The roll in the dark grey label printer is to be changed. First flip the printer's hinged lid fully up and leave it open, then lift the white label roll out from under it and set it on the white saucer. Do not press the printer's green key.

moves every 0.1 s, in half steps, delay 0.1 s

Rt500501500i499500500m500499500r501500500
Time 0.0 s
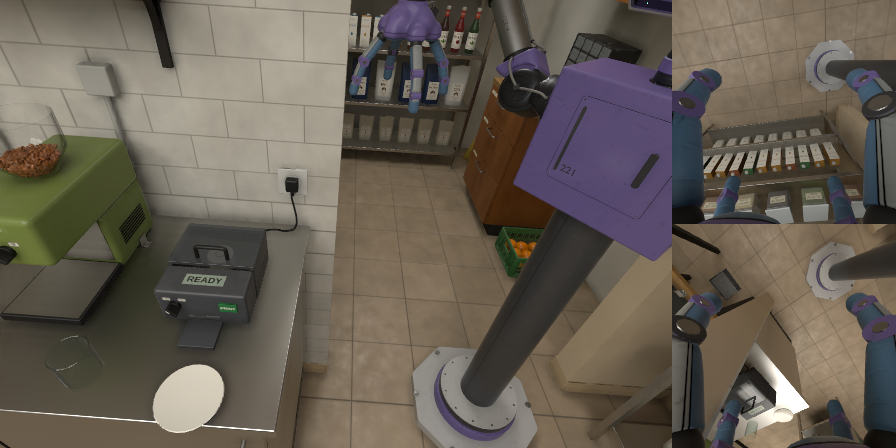C539 R543568463500600500514500401196t500390679i609500679m500609679r391500679 L654568308500600500444500583195t500610679i610500679m500390679r390500679

R502498490496498498500t500512500i488500500m500488500r512500500
R503496475490498498500
R504494458482496496500t500510499i489500499m500489499r511500499
R503496444475494493500t500506499i490500499m500490499r510500499
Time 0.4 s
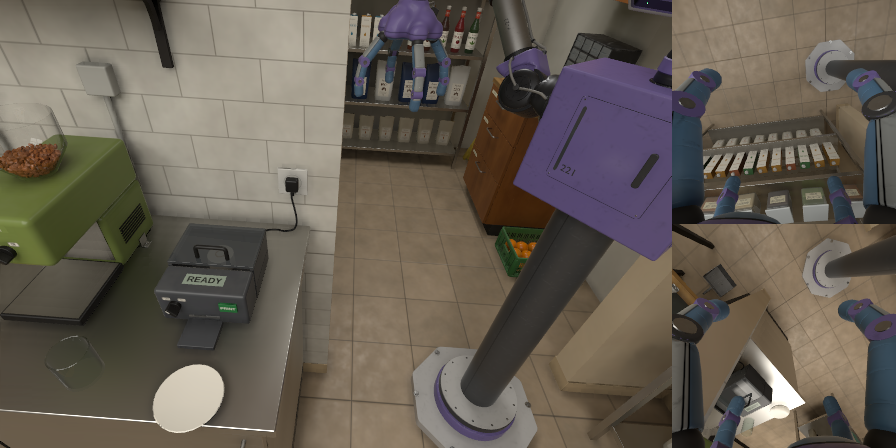C539 R544568459501600495515495401177t500402679i598500679m500598679r402500679 L654568308500600500444500583195t500610679i610500679m500390679r390500679

R500496432468494492500t500505500i489500500m500489500r511500500
R498496422463494490500t500506500i488500500m500488500r512500500
R499496419461494489500t500507500i487500500m500487500r513500500
R501498415459492488500t500508500i488500500m500488500r512500500
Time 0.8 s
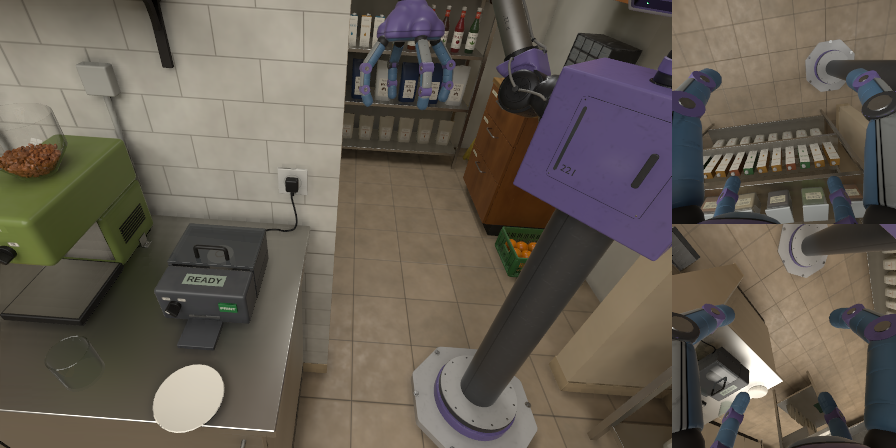C539 R544567442510595471519469407152t500411679i582500679m500582679r418500679 L654568308500600500444500583195t500610679i610500679m500390679r390500679

R502498411459492488500t500508500i488500500m500488500r512500500
R505500410461494489500t500509500i488500500m500488500r512500500
R507502411462496492500t500509500i488500500m500488500r512500500
R509504412462496492500t500510500i488500500m500488500r512500500
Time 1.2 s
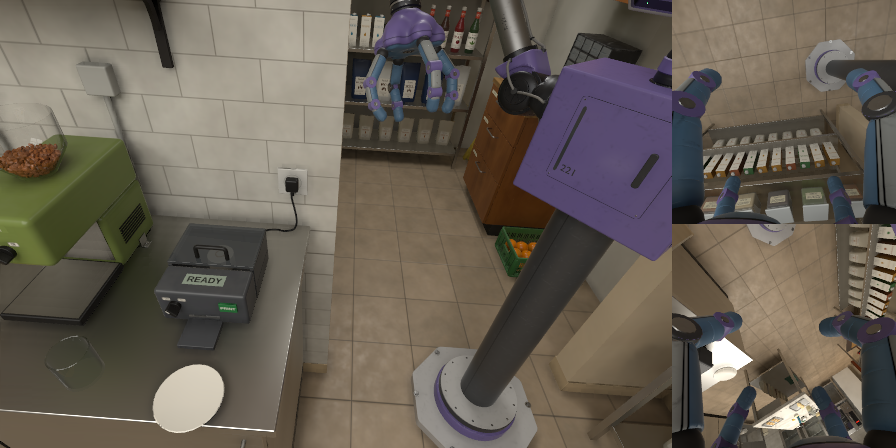C539 R546567424519585450520447418130t500420679i569500679m500569679r431500679 L654568308500600500444500583195t500610679i610500679m500390679r390500679

R509508416464498493500t500510500i488500500m500488500r512500500
R505512421466500493500t500511500i488500500m500488500r512500500
R502518426465502495500t500512500i488500500m500488500r512500500
R499524429465504495500t500512500i488500500m500488500r512500500
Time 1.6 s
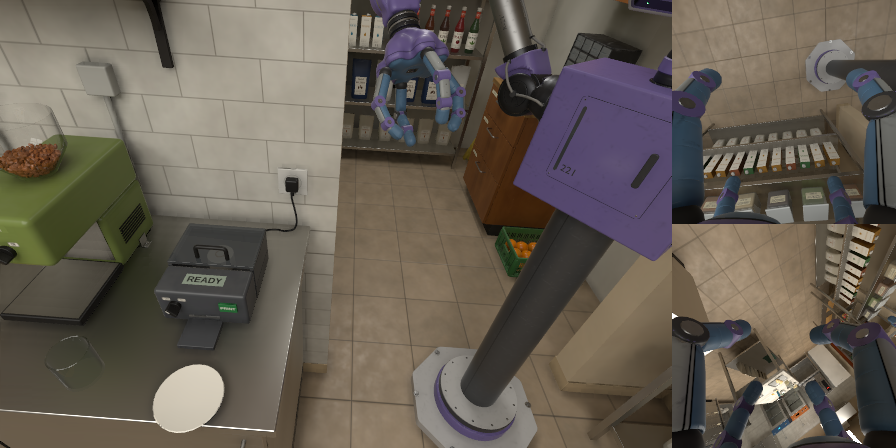C539 R548569404524567430518426435098t500436679i553500679m500553679r447500679 L654568308500600500444500583195t500610679i610500679m500390679r390500679

R491530437467506496500t500512500i488500500m500488500r512500500
R486536443466510498500t500512500i488500500m500488500r512500500
R477546454466516498500t500512500i488500500m500488500r512500500
R467554466466520498500t500512500i488500500m500488500r512500500
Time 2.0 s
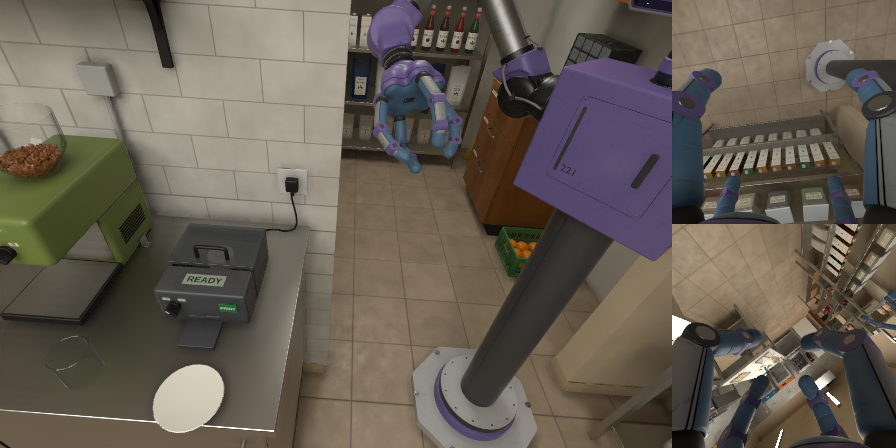C539 R546574393522551417513414451072t500450679i541500679m500541679r459500679 L654568308500600500444500583195t500610679i610500679m500390679r390500679

R459558479468524499500t500512500i488500500m500488500r512500500
R456558491471526500500t500512500i494500500m500494500r506500500
R455556502476526500500t500512500i495500500m500495500r505500500
R457552509480524500500t500501499i496500498m500496498r504500498
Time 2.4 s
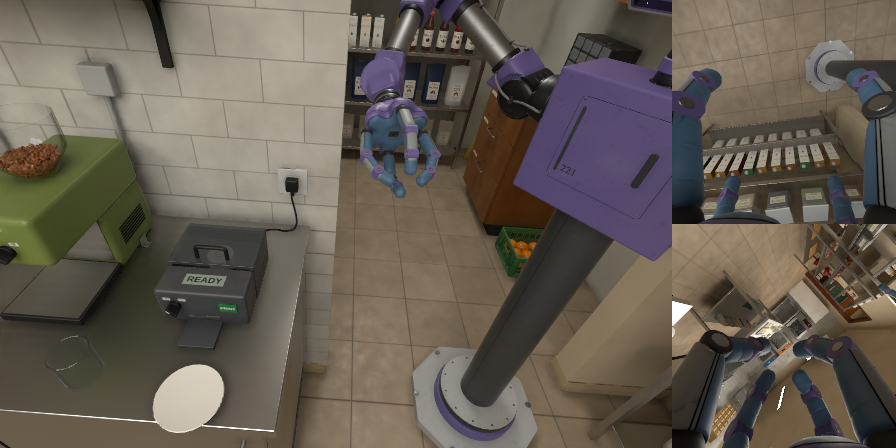C539 R537585389508530405505405470045t500465679i529500679m500529679r471500679 L654568308500600500444500583195t500610679i610500679m500390679r390500679

R459546512483524499500t500507497i486500494m500485494r514500494
R460540515485524500500t500502500i497500499m500497499r503500499
R460534515487522501500t500510497i489500495m500489495r511500495
R463530514487520499500t500515493i483500490m500483490r517500490
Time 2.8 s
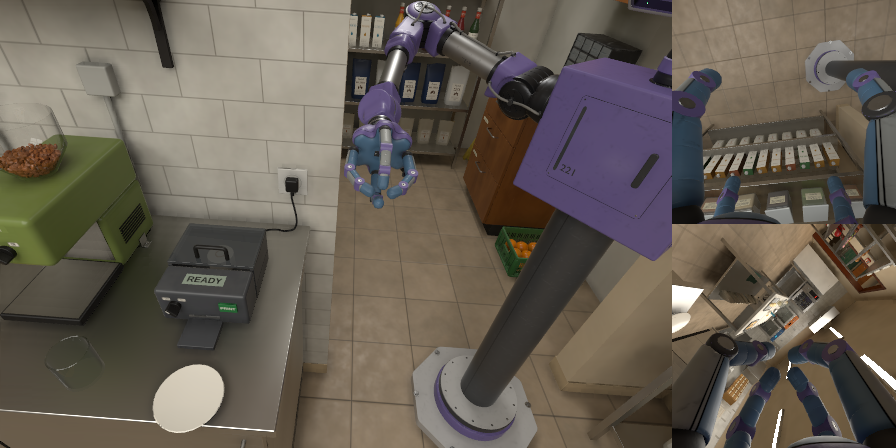C539 R527594391492518402501402482030t500471678i521500676m500521676r479500676 L654568308500600500444500583195t500610679i610500679m500390679r390500679

R473522512492514499500t500498502i506500503m500506503r494500503
R482514507496510500500t500494504i513500506m500514506r487500506
R485510504497510501500
R485510504496510500500
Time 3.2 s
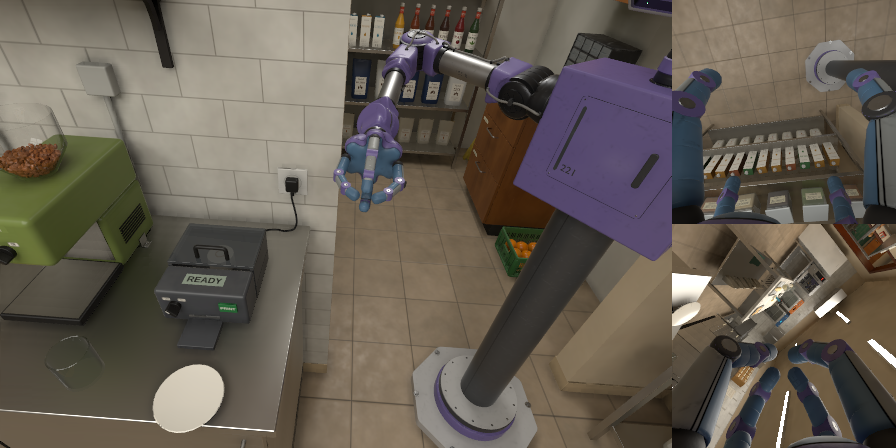C539 R521599393482512402499401488033t500473678i525500678m500525678r475500678 L654568308500600500444500583195t500610679i610500679m500390679r390500679

R484510506496508500500m500502501
R484510506496508500500
R484512506496510500500i501500501r499500501
R474516510494516499500
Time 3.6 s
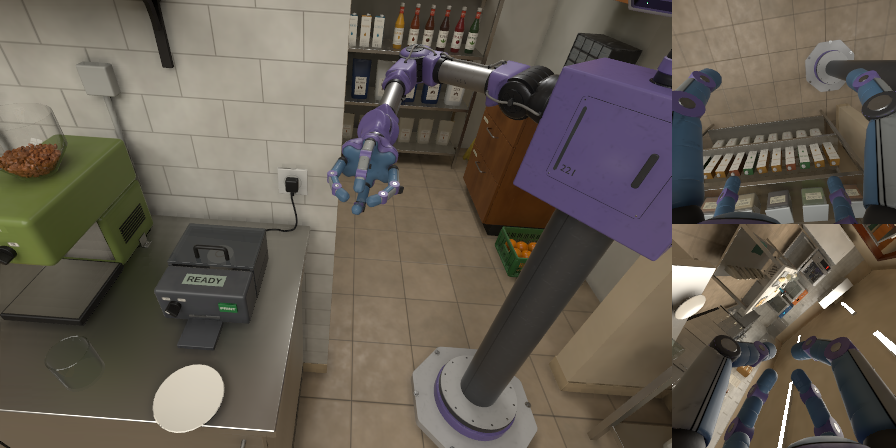C539 R517601395475508403499400492036t500472679i527500678m500527679r473500678 L654568308500600500444500583195t500610679i610500679m500390679r390500679

R466520513492520499500
R459522512492524499500
R452524514494528499500
R446522513495530498500
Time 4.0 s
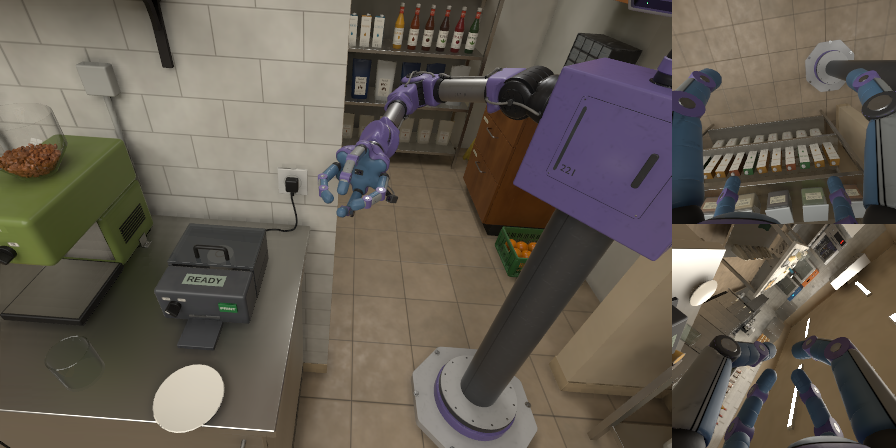C539 R508605398459503409497400498036t500472679i527500679m500527679r473500679 L654568308500600500444500583195t500610679i610500679m500390679r390500679

R440520512495532496500
R438518512496534494500
R434516510499536493500
R431512507502536490500
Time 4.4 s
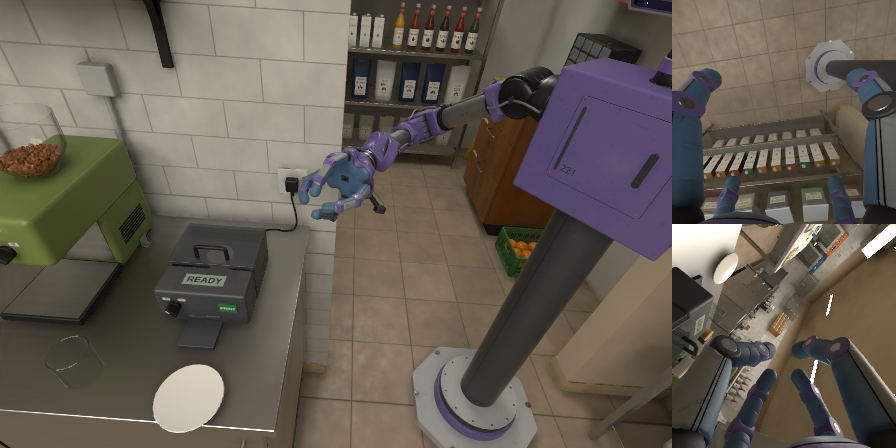C539 R496609400442502419494400502035t500472679i527500679m500527679r473500679 L654568308500600500444500583195t500610679i610500679m500390679r390500679

R434506501505532489500
R439502499508528486500
R443500496511524485500
R445498495514520484500
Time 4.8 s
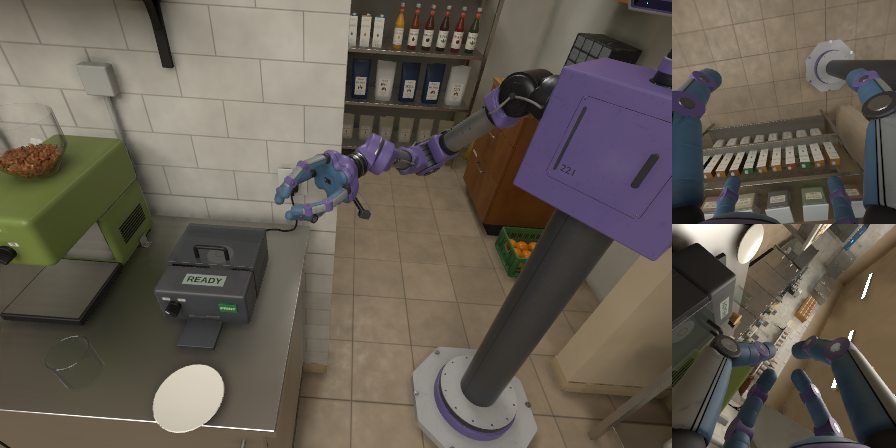C539 R482610401427511433485401499035t500472679i527500679m500527679r473500679 L654568308500600500444500583195t500610679i610500679m500390679r390500679

R447496492518516484500
R448496490521512483500
R448496488522508481500
R448494488523506482500
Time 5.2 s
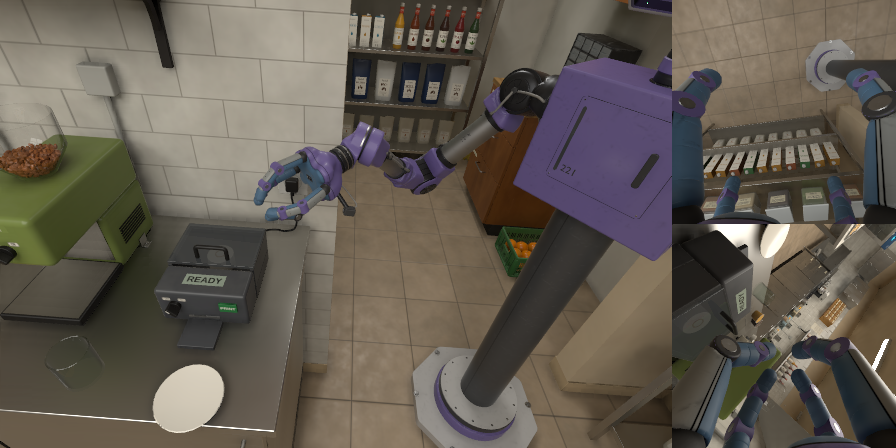C539 R469611399423531444472405486035t500472679i527500679m500527679r473500679 L654568308500600500444500583195t500610679i610500679m500390679r390500679

R446492484526504481500
R442492483530502478500
R440492482530498476500
R437490483530496476500
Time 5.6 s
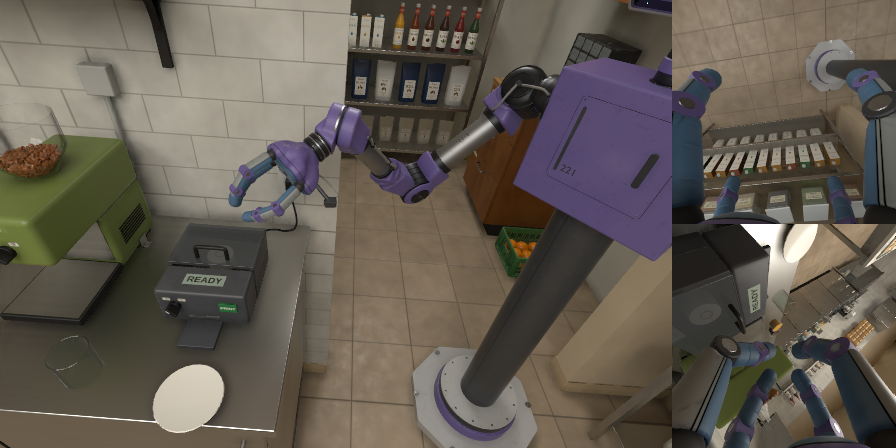C539 R459610396428550451460413470035t500472679i527500679m500527679r473500679 L654568308500600500444500583195t500610679i610500679m500390679r390500679

R439492484529498474500
R442494483529498474500
R450496484528498475500
R455498489527500475500
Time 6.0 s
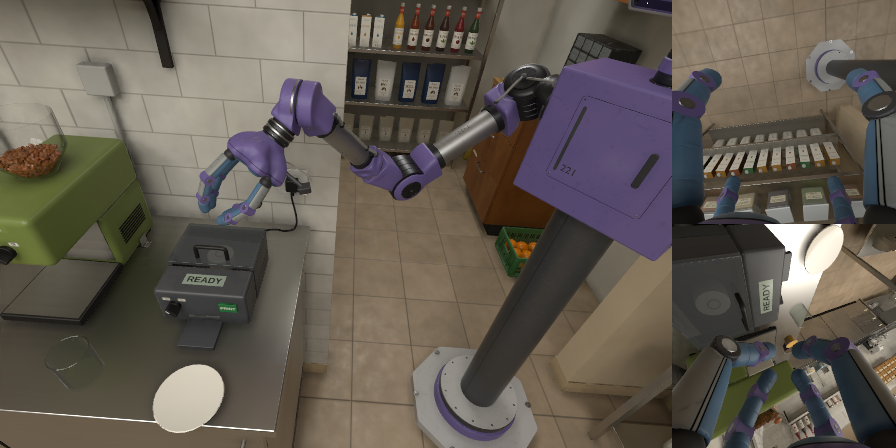C539 R446610392443573464446433449035t500472679i527500679m500527679r473500679 L654568308500600500444500583195t500610679i610500679m500390679r390500679

R462500492524502476500
R469502495523502478500
R478506501523502478500
R482508505523504478500
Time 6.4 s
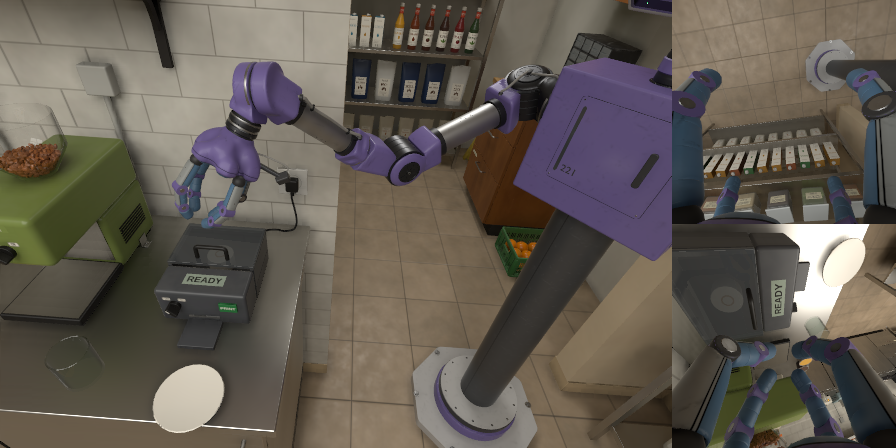C539 R440611391457588478436453439035t500472679i527500679m500527679r473500679 L654568308500600500444500583195t500610679i610500679m500390679r390500679

R490508509522504481500
R497506512518502484500
R502506516513500486500
R502506514508498488500
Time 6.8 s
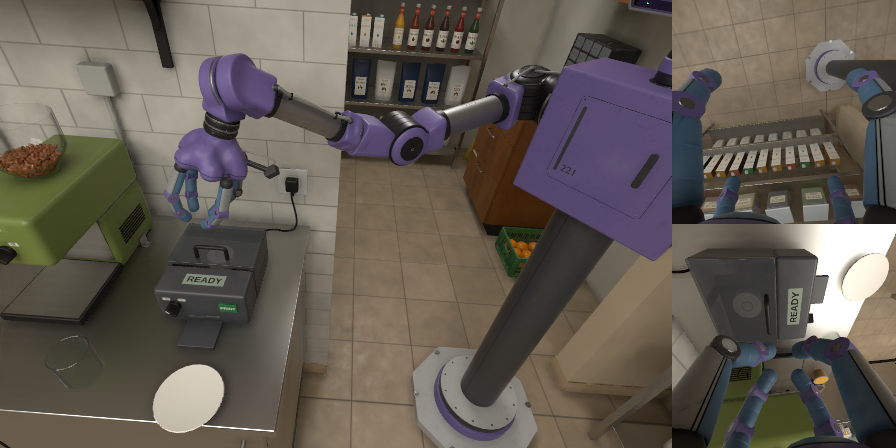C539 R439612393469595491430471435035t500472679i527500679m500527679r473500679 L654568308500600500444500583195t500610679i610500679m500390679r390500679

R503504508503498493500
R501500503502500496500
hold
hold
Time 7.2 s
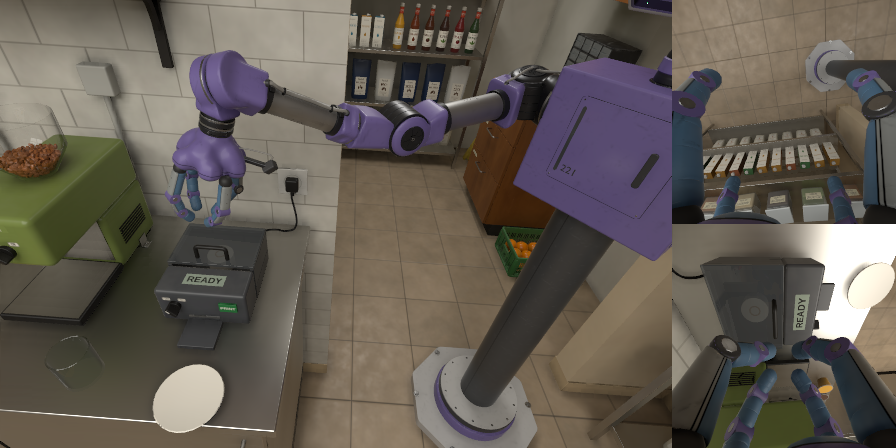C539 R439613394472596492429475434035t500472679i527500679m500527679r473500679 L654568308500600500444500583195t500610679i610500679m500390679r390500679

R499520502502500501500
R498542504506502501500
R498566505510502498500
R498574505510502498500
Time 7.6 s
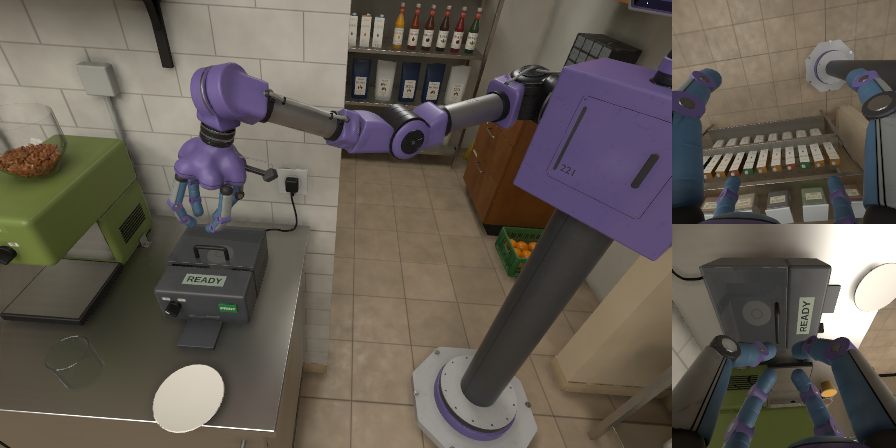C539 R439621395473596497429478433035t500472679i527500679m500527679r473500679 L654568308500600500444500583195t500610679i610500679m500390679r390500679

R498572505508500497500
R498562505505500498500
R494548504
R493540501502500501500
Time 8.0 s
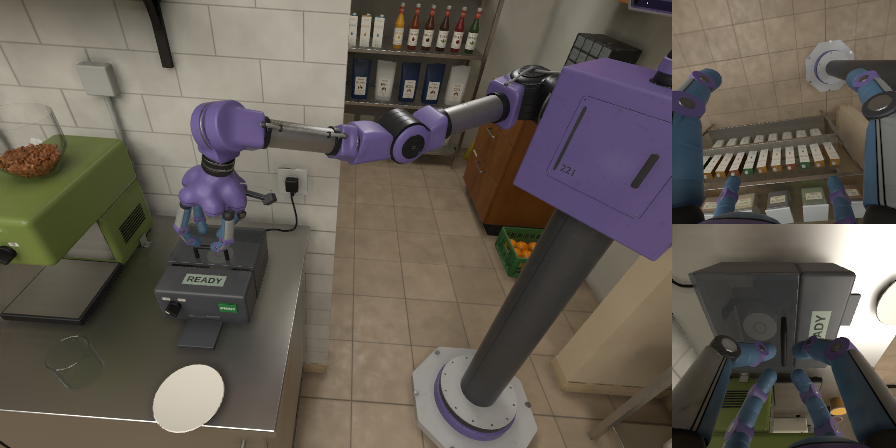C539 R438635397475597501428482433035t500472679i527500679m500527679r473500679 L654568308500600500444500583195t500610679i610500679m500390679r390500679

R493528501
R494522499
R496512500
hold
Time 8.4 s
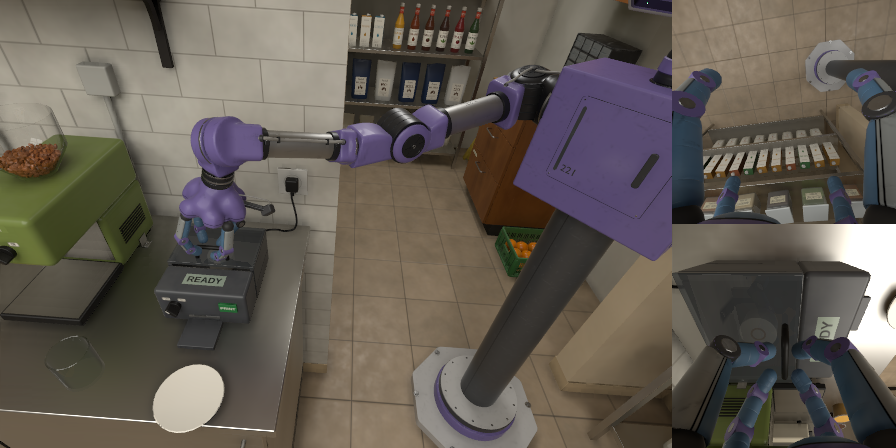C539 R437639397474597501428482433035t500472679i527500679m500527679r473500679 L654568308500600500444500583195t500610679i610500679m500390679r390500679

hold
Rt500504500i494500500m500495500r506500500
hold
Rt500504500i494500499m500495500r506500499
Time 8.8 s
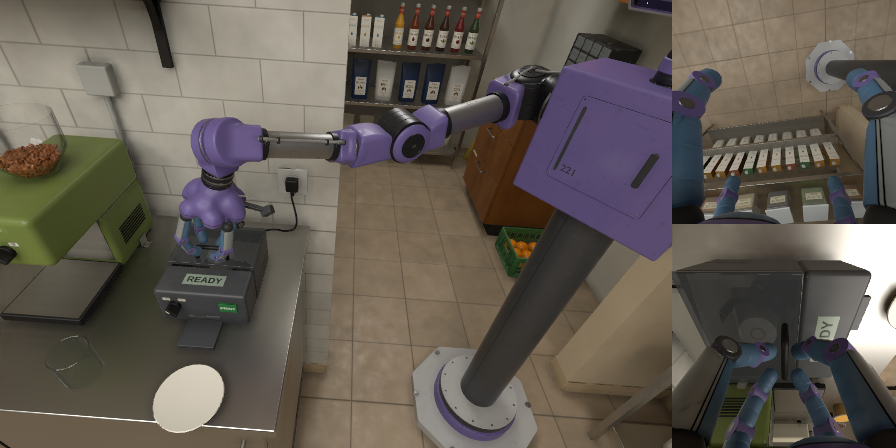C539 R437639397474597501428482433029t500475679i524500679m500524679r476500679 L654568308500600500444500583195t500610679i610500679m500390679r390500679

Rt500504500i494500499m500495500r506500499
Rt500504500i494500500m500495500r506500500
Rt500504500m500495500
Rt500504500i501500499m500499499r505500500
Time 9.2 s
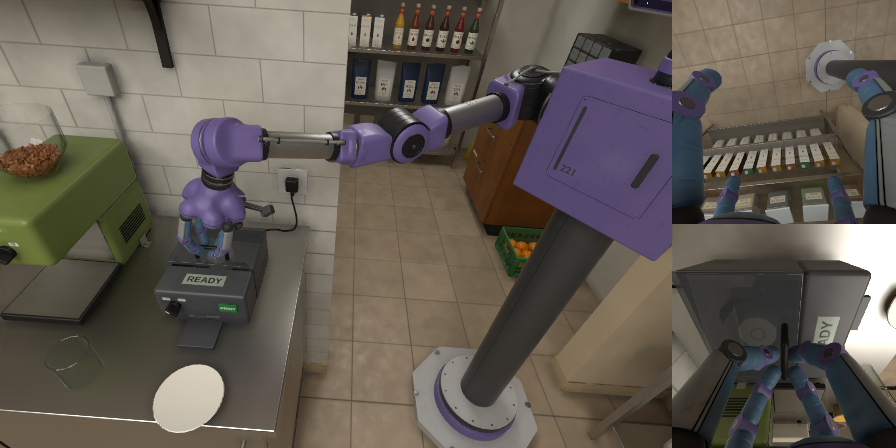C539 R437639397474597501428482433020t500480679i519500680m500520680r482500680 L654568308500600500444500583195t500610679i610500679m500390679r390500679

Rt500504500m500500499r500500499
Rt500505500i501500499
Rt500501500i499500500m500499500r502500499
Rt500503497i492500496m500491496r509500496
Rt500507495i485500493m500485492r516500493
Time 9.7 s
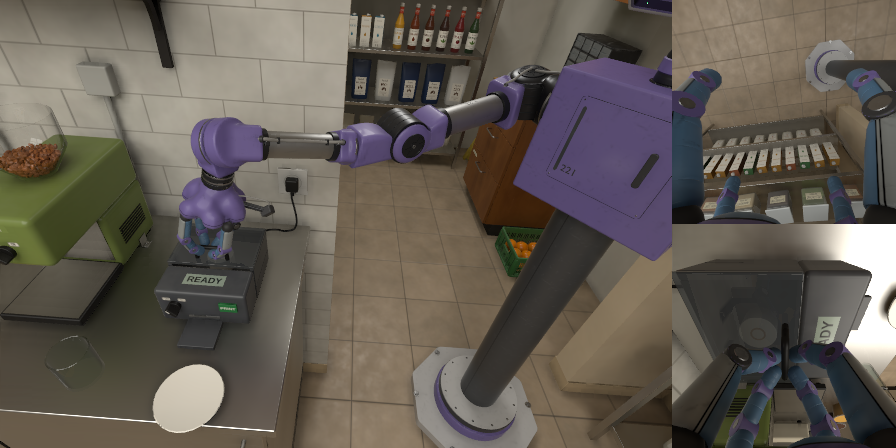C539 R437639397474597501428482433018t500484679i521501679m500521679r482500679 L654568308500600500444500583195t500610679i610500679m500390679r390500679

Rt500511493i482499490m499481489r519501490
hold
Rm498485492
hold
Rm497485492r516503491
hold
R501490503
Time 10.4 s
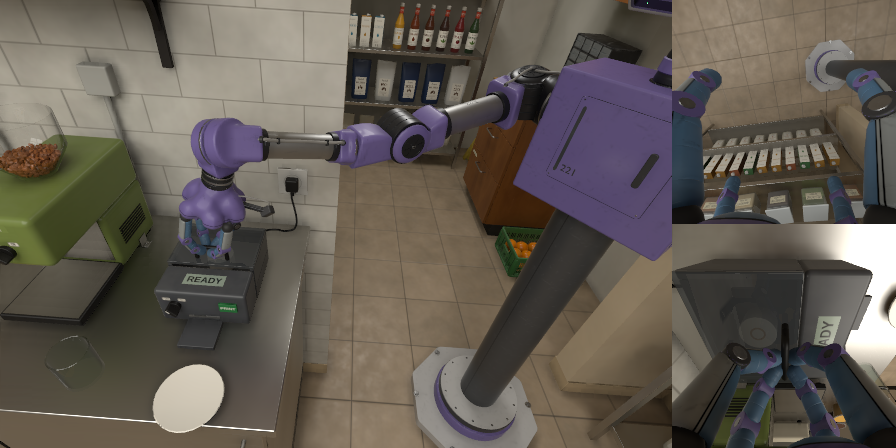C539 R437639397474597501428482433013t500485677i517501678m502517678r486498678 L654568308500600500444500583195t500610679i610500679m500390679r390500679

R501480507498500499500i485497492
R502466514496500500500
R504456521496500500500
R504450530494500499500
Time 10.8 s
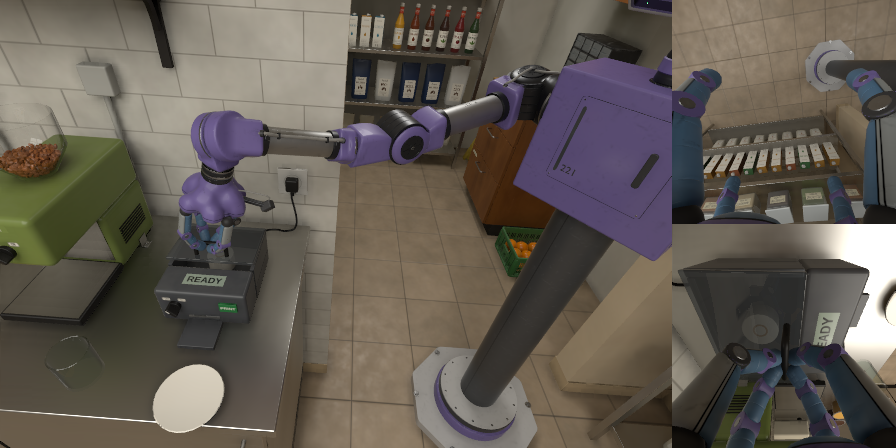C539 R437635399473596499429480433013t500485677i517501678m501517678r486498678 L654568308500600500444500583195t500610679i610500679m500390679r390500679

R503452537i486496492m497486492r517504490
R504456541495500498500
R504460545495500498500
R505464548496500500500i488495493m498488493r518506488
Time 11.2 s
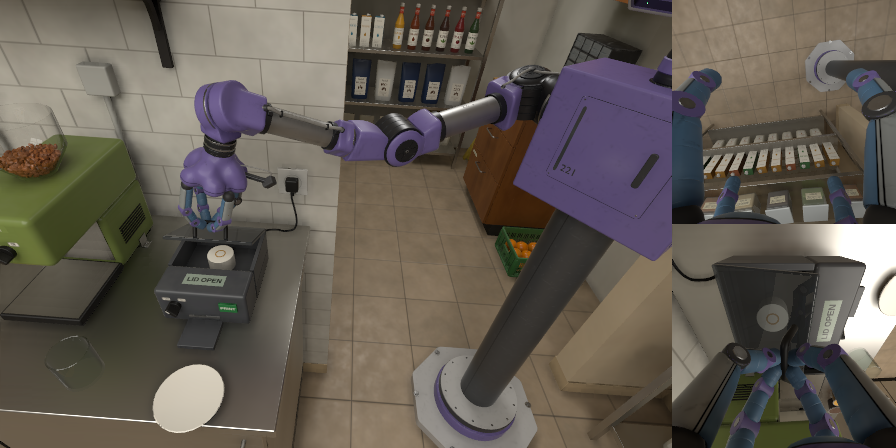C539 R437626405473596495429477434012t500484678i516501677m501516677r485498679 L654568308500600500444500583195t500610679i610500679m500390679r390500679

R504470550496502500500
R504480539496500498500i489495494m499490495r519507488
R504486530t500509495i492496496m499492496r515504491
R503494517499500497500t500503498i498499499m500498499r505502497
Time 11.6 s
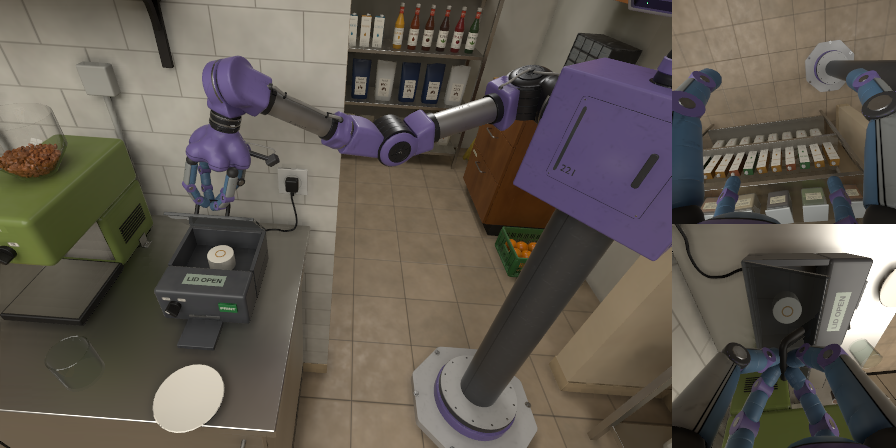C539 R438619415473596491429474435012t500483678i515501676m500515676r485497679 L654568308500600500444500583195t500610679i610500679m500390679r390500679

Rt500499500i501500500m500501500r499500500
Rt500497500i504499500m500503500r497501500
R501500498t500495500i505499500m499505500r495501500
Rt500492500i510498502m499509502r489503500
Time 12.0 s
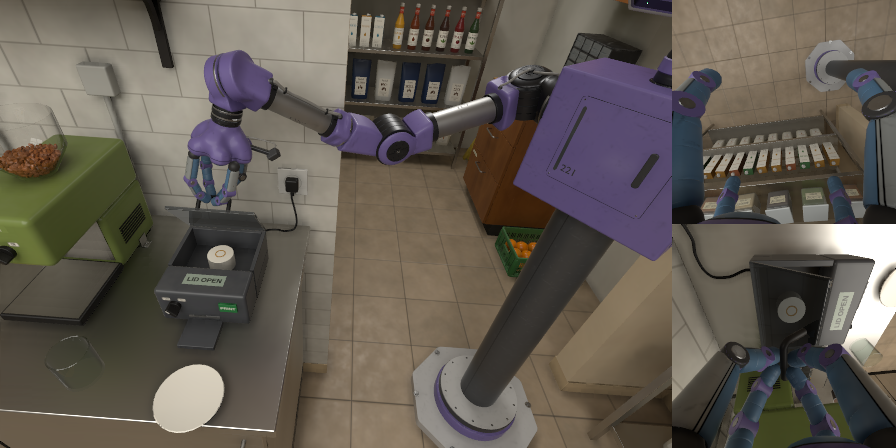C539 R438619416473596491428474435017t500481679i517502676m501517676r483496679 L654568308500600500444500583195t500610679i610500679m500390679r390500679

Rt500494500i510498502m499511503r491503500
Rt500497500i505499502m500505502r494502500
R500498500r498501500
R504484502
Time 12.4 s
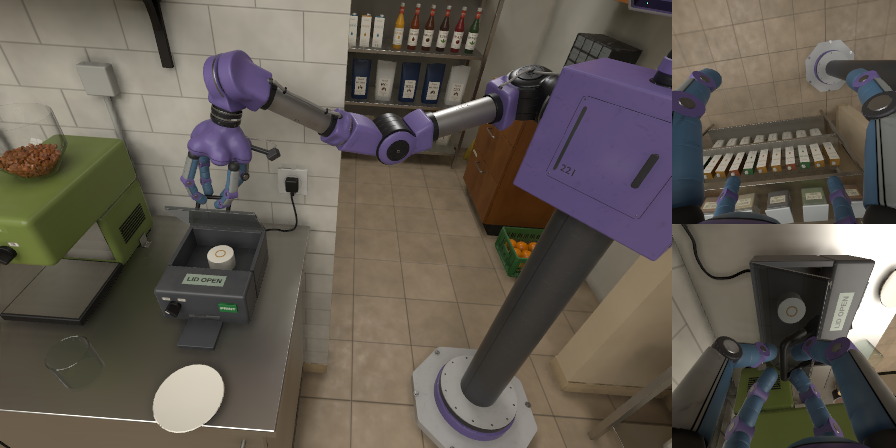C539 R438619416474596491428474435033t500474678i526500678m500527678r474499679 L654568308500600500444500583195t500610679i610500679m500390679r390500679

R509468504
R513456501502500501500
R511456490503500503500
R507470464504500506500
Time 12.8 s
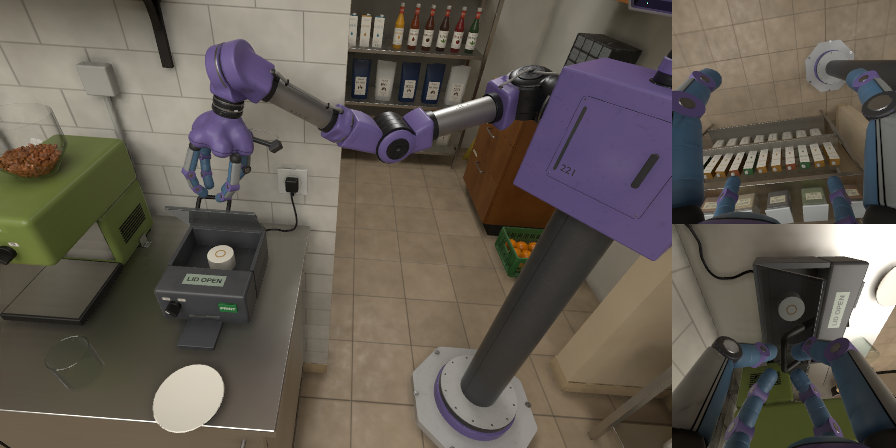C539 R440613417473596491428474435032t500474679i526500678m500526678r474500679 L654568308500600500444500583195t500610679i610500679m500390679r390500679

R505488441506500507500
R503500416509502510500
R500502402511502514500
R500510402511500514500
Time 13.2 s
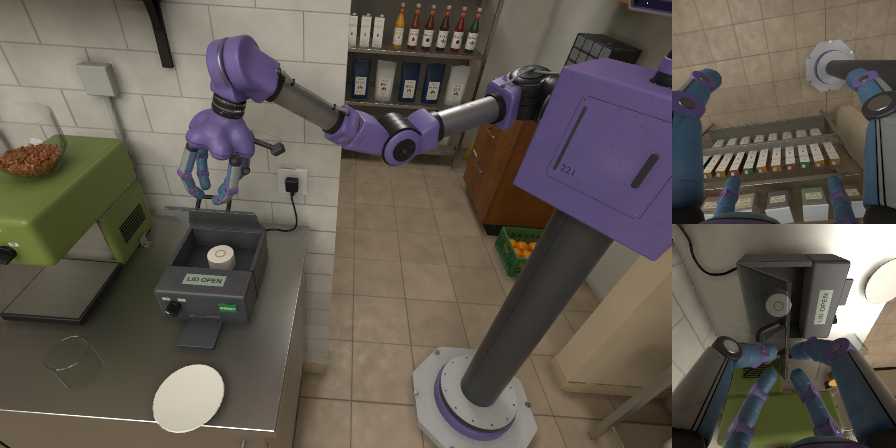C539 R441609402467594496430473434032t500474679i526500678m500526678r474500679 L654568308500600500444500583195t500610679i610500679m500390679r390500679

R500524412510500513500t500493500i507500500m500507500r493500500
R501544435506500511500t500481500i519500500m500519500r482500500
R502564457503500508500t500481500i519500500m500519500r481500500
R502588477
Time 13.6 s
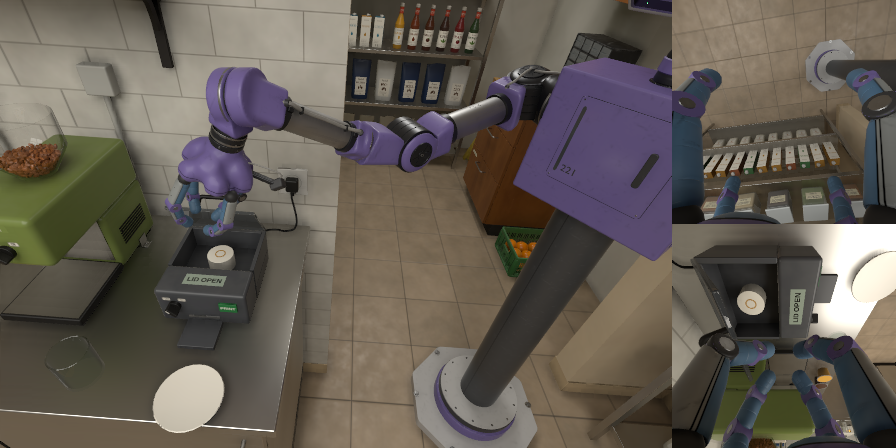C539 R441615386460591502432471433056t500462679i537500678m500537678r464500679 L654568308500600500444500583195t500610679i610500679m500390679r390500679

R502598490
R503590497
R503568503
R504534520
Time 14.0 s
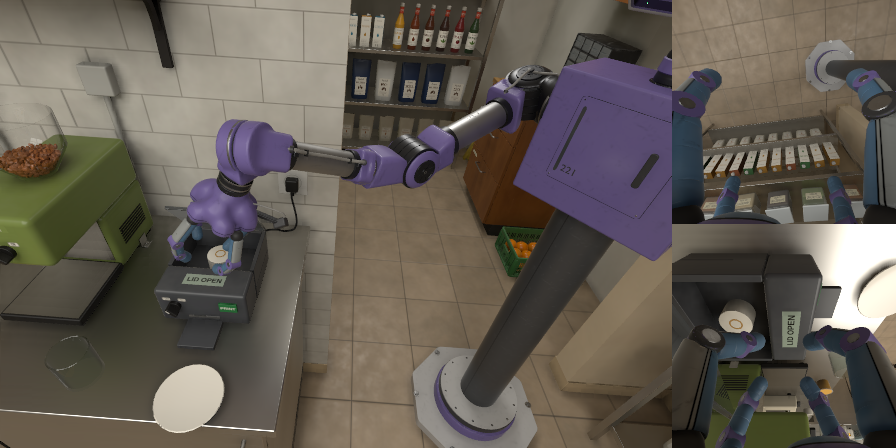C539 R442634384459591502432471433073t500454679i546500678m500546678r454500679 L654568308500600500444500583195t500610679i610500679m500390679r390500679

R503508537
R503488552
R503480556
R504480561
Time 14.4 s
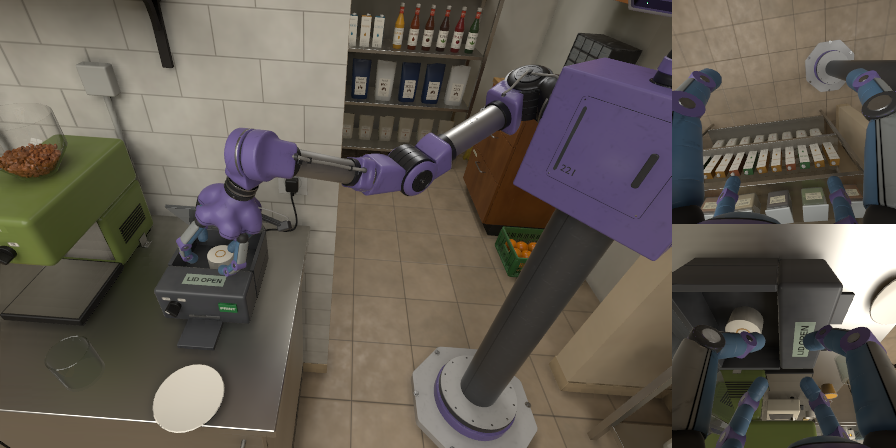C539 R442636391458591502433470432073t500454679i546500678m500546678r454501679 L654568308500600500444500583195t500610679i610500679m500390679r390500679

R503484563
R502488560
R502494554
R503496543
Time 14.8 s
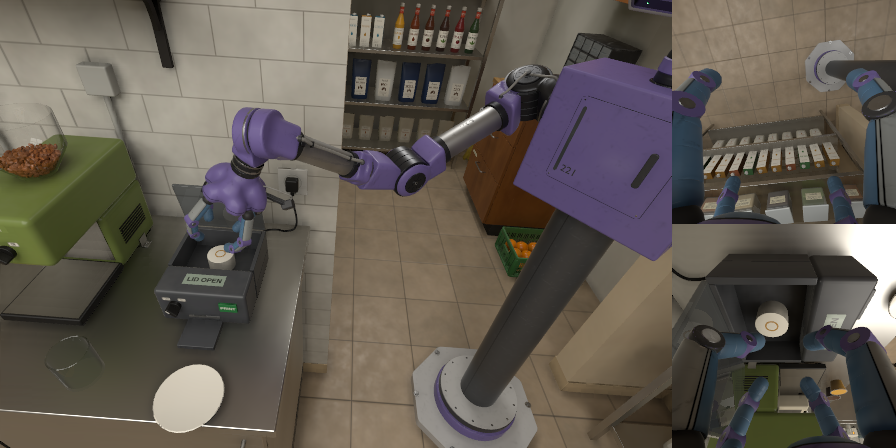C539 R443632403458591502433470432073t500454679i546500678m500546678r454501679 L654568308500600500444500583195t500610679i610500679m500390679r390500679

R501498531
R501500522
R502500516
R500502509
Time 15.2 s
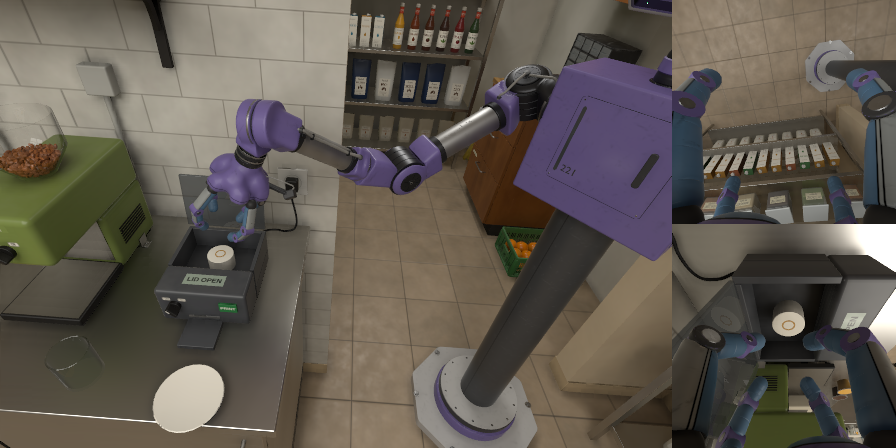C539 R443631411458591502432470433072t500454679i546500678m500546678r454500679 L654568308500600500444500583195t500610679i610500679m500390679r390500679

hold
hold
R496516498t500500501m500500501
R493534492
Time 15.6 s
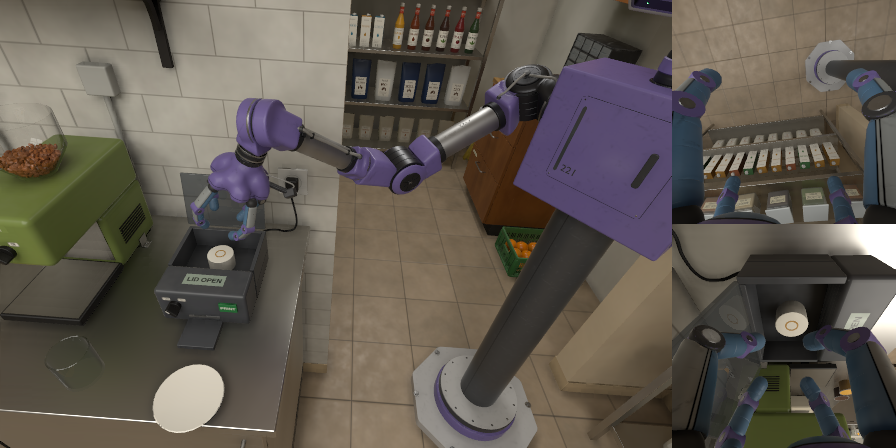C539 R443631411459591502432471433072t500454679i546500678m500546678r454500679 L654568308500600500444500583195t500610679i610500679m500390679r390500679

R489554486
R488562484
R489564486
R489562491t500500499
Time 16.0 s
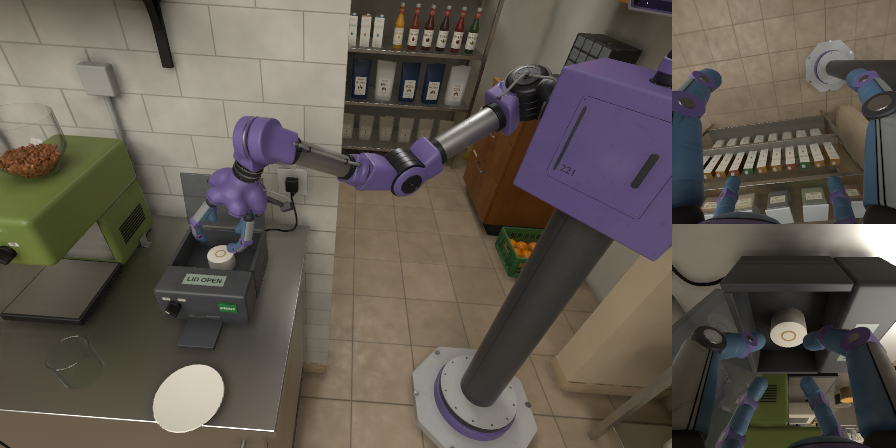C539 R441643409459591502432471433073t500454679i546500678m500546679r454500679 L654568308500600500444500583195t500610679i610500679m500390679r390500679

R491558496
R492552499
R494542499
R495532502
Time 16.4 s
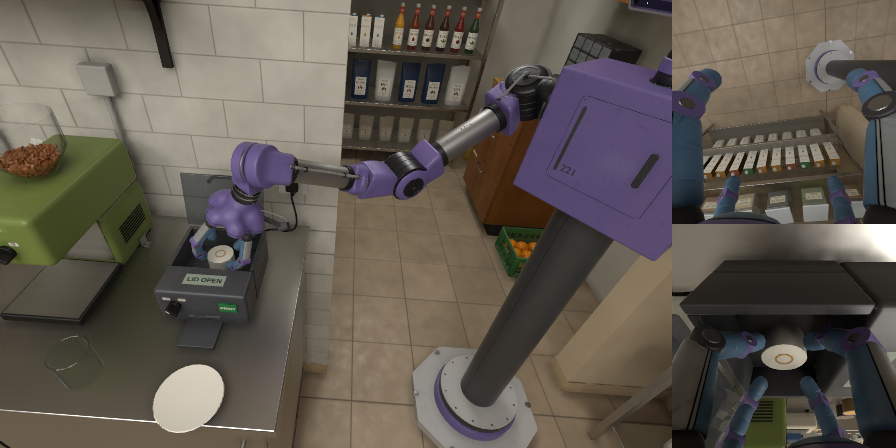C539 R439653407459591502432471433072t500454679i546500678m500546679r454500679 L654568308500600500444500583195t500610679i610500679m500390679r390500679

R497526503
R497530503t500505501i496501501m500493500r505500501
R497530503t500501500i498501500m500496499r502500500
Rt500507498i491502497m500488496r511500497
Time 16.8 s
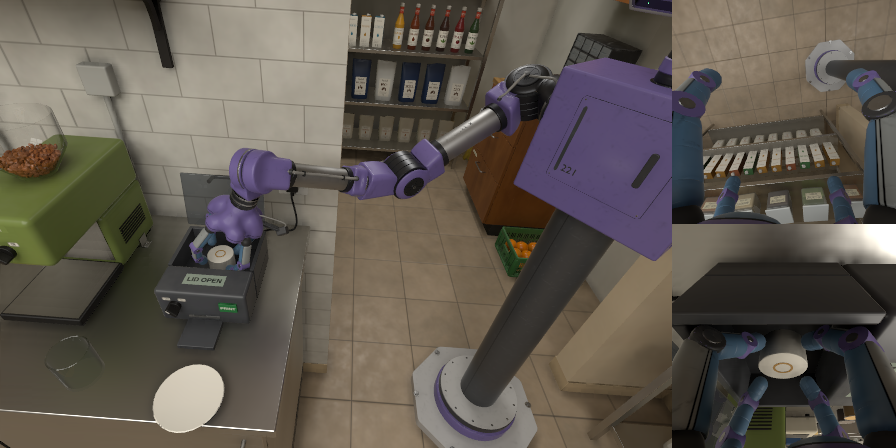C539 R439656407460592502432472433069t500456679i543498678m500545679r455500679 L655568308500600500444500583195t500610679i610500679m500390679r390500679

Rt500511496i484503494m500481493r519500493
Rt500512495i483503493m500479492r521500492
hold
Rt500511496i484502494
